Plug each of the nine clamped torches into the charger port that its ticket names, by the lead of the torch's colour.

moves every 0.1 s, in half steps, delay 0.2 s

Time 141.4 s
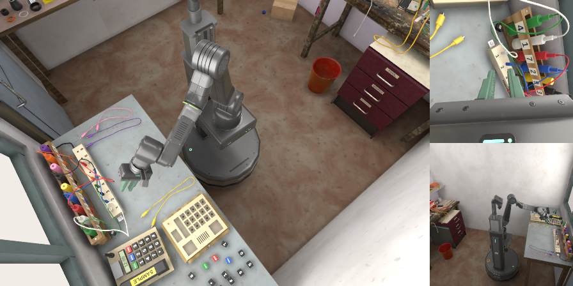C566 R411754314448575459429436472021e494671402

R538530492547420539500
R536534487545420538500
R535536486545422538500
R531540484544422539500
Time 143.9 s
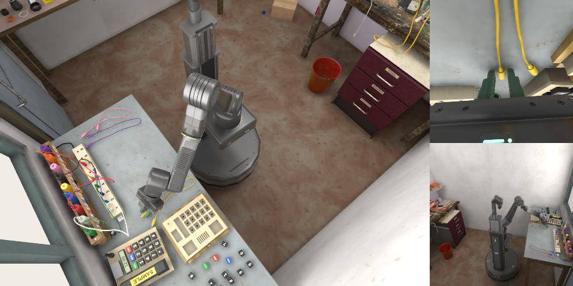C566 R421788297463584461572499430021e487682378

hold
hold
hold
hold
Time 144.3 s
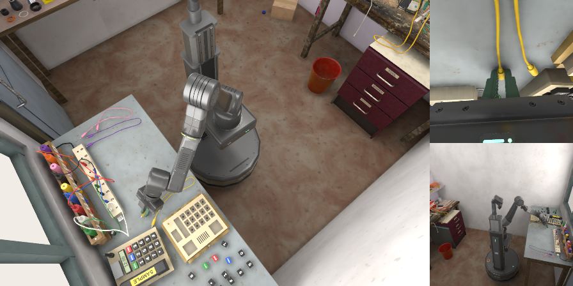C566 R421788297463584461572499430010e487682378

hold
R500486503497502500500
R500472506494506500500
R500456518487518490500
R499446535476532481500
R494444555468548469500
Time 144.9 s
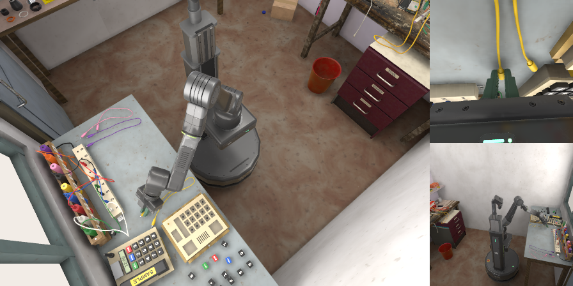C566 R421784298462583459569496428010e488680382

R489450567465560459500
R476460583466564458500
R466468595469564461500
R455476604472562464500
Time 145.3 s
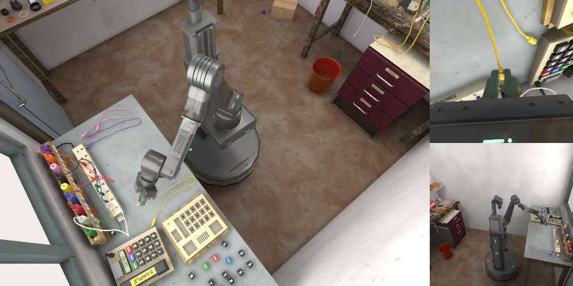C566 R419773310466581453532463413010e491673397

R449482609474558470500
R444488611478556474500
R440490612479556476500
R437494611479554478500
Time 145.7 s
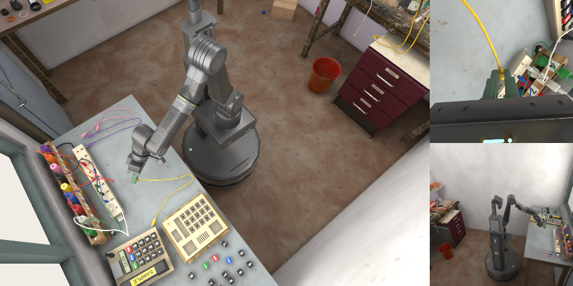C566 R410769330466580451486444418010e491670407

R436494610479554481500
R433494607477556480500
R431496604475556480500
R424498596469558479500
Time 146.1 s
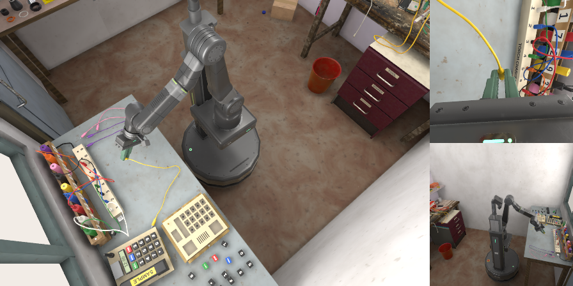C566 R397767354459578453446438443010e490669415

R421498586463560479500
R415500567456560477500
R411502544449560475500
R407504514445556473500
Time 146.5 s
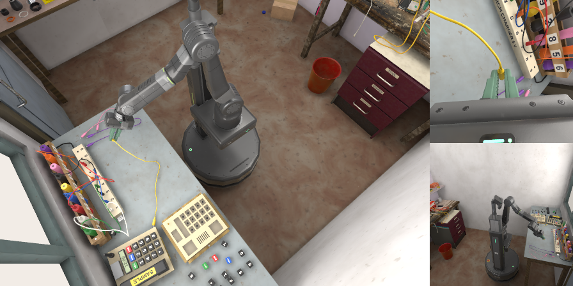C566 R378766377451574454418443496010e481671420

R406506488441552471500
R406510464440544473500
R407514450445536476500
R421518444459524483500
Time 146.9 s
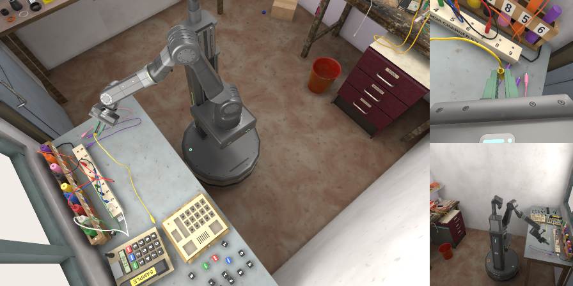C566 R356768379445564446418472551010e463678419

R439520444472512489500
R462516456485504495500
R481512474494500500500
R495504488
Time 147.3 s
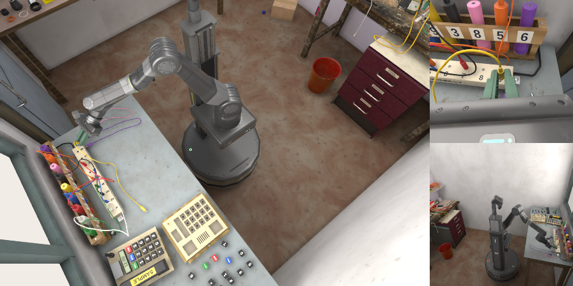C566 R340773367443555439426499567010e449687414

R500500494
hold
hold
hold
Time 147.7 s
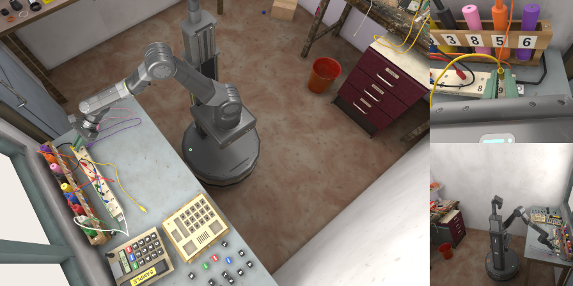C566 R338774365443554438426500567010e448688414

R503498500
R504498499
hold
hold
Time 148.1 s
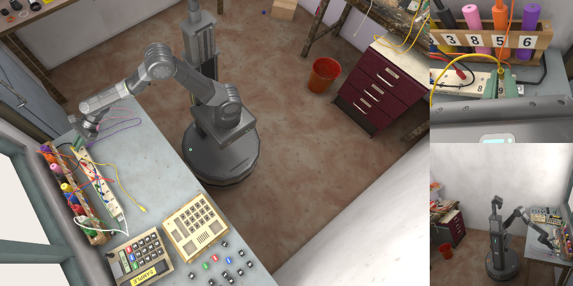C566 R338774365443554438426500567010e448688414

hold
R503502500497500500500
R503506500496500498500
R502510499
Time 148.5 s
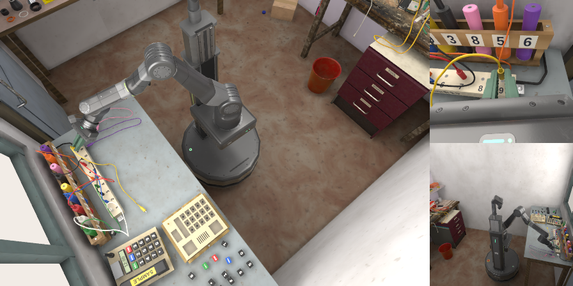C566 R338774365443554438426500567010e448688414

R502512499
R503516500
R503520500
R503526500
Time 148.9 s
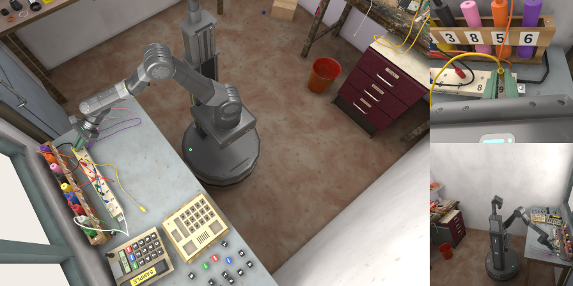C566 R338776365444553437426501567010e447689414

R503532500
R503534500
R503530500
R504522499
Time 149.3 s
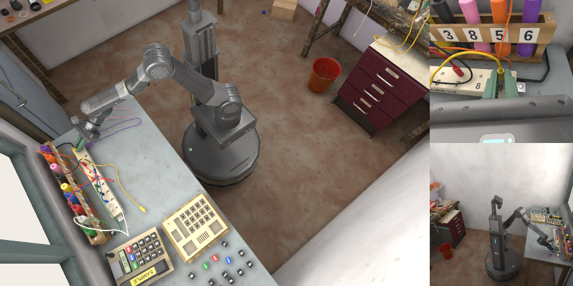C566 R338778365443551436426501567010e445690414

R504512499
R504500499
R506492500
R506490500
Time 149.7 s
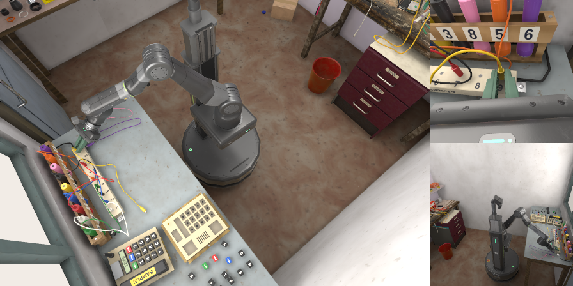C566 R338778365443551436426501567010e445690414

hold
hold
R503496500
hold
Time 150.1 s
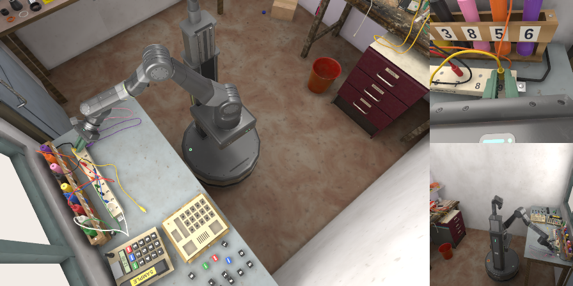C566 R338778365444554437426501567010e446689414

hold
hold
R503498500
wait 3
R503498500500500500511
hold
hold
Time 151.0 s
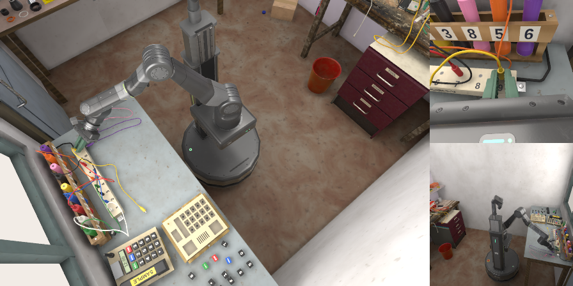C566 R338778365444553437426501567010e445689414

hold
R504496502
R512488508
R524476522500504500500
R538462541499506498500
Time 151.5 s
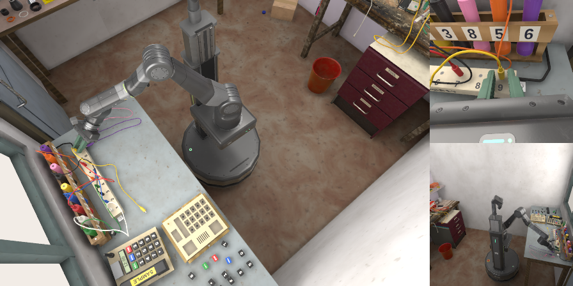C566 R338778365444554437426501567021e446689414

R551454556496510495500
R559452563491514489500
R558456558486516483500
R549468539482516479500
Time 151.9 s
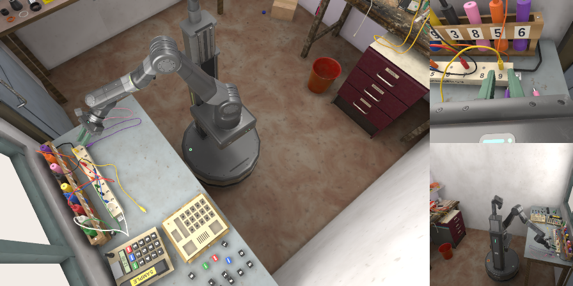C566 R347770375441553439430505571021e459680420

R547480515477516470500
R557490480471516457500
R572494455465516443500
R580496434464516436500
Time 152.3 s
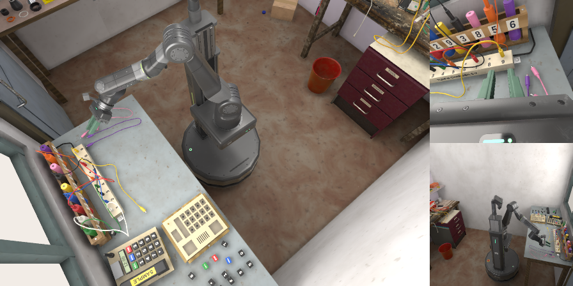C566 R358764382445555438443530577021e468675423

R583498424466518432500
R583502419471516430500
R582502417479514429500
R580504416484514429500
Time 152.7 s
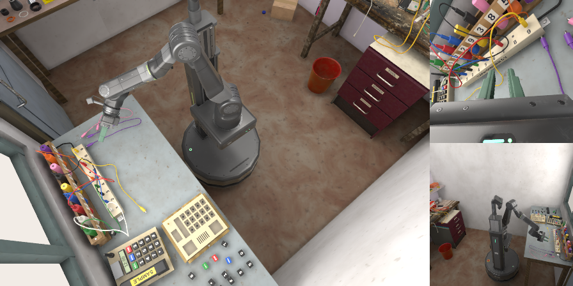C566 R375763367464560428478569569021e473673420

R581504413489514428500
R579506411494514429500
R579506411500514429500
R578510410508514430500
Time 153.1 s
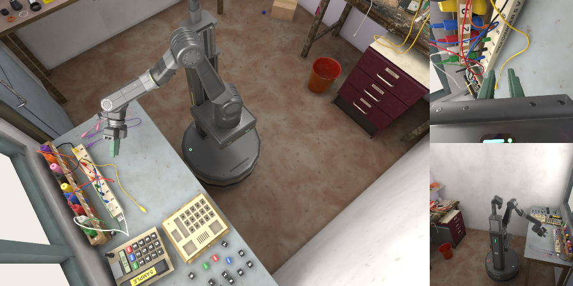C566 R392764348490565424526575561021e473674414

R574514408514516430500
R571518408519518433500
R567522409523516438500
R554528415524516445500
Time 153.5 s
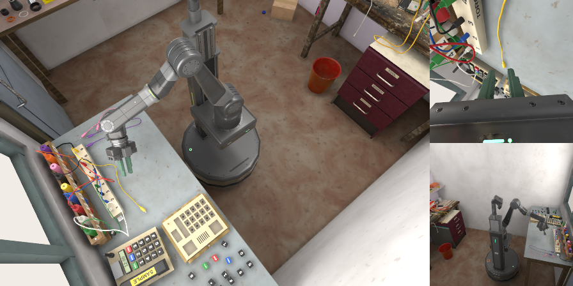C566 R409767328517568429566545560021e470678403

R538530428523514456500
R522526452518510472500
R508518472510506484500
R504508489
